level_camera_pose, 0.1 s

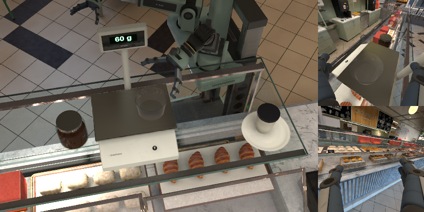R -413 1461 1710, -36 7 -93, -92 -21 34, 126, tips 0 -75 146, 12 74 147, -12 74 147. L -11 1137 973, -72 47 -52, -60 -4 80, 126, tips 0 95 132, 12 -94 134, -12 -94 134. Camera 2711, 0 80 60, 100 0 0
R397865677464507407408479534126t500500500i500500500m500500500 L497784493428547448440496580126t500500500i500500500m500500500

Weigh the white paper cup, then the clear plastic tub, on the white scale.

L498784497422539451446499584126
